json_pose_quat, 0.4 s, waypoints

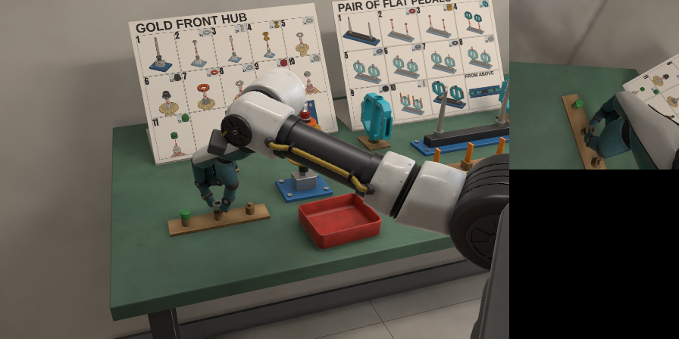R 543 -275 33, 0 0 -100, 99 -10 0, 4, tips 15 34 124, 15 61 125, 7 45 62, -11 43 56, -22 42 51. Base. Camera 164 245 458, 44 -75 -50, -87 -49 -4
{"arm": {"position": [0.543, -0.275, 0.033], "rotation": [0.000, 0.742, 0.670, 0.000], "gripper": 0.004, "thumb": [0.015, 0.034, 0.124], "index": [0.015, 0.061, 0.125], "middle": [0.007, 0.045, 0.062], "ring": [-0.011, 0.043, 0.056], "little": [-0.022, 0.042, 0.051]}, "base": [0.000, 0.000, 0.000]}

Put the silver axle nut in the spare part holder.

{"arm": {"position": [0.543, -0.275, 0.023], "rotation": [0.001, 0.742, 0.670, 0.000], "gripper": 0.000, "thumb": [0.016, 0.044, 0.121], "index": [0.017, 0.050, 0.122], "ring": [-0.010, 0.042, 0.056]}, "base": [0.000, 0.000, 0.001]}
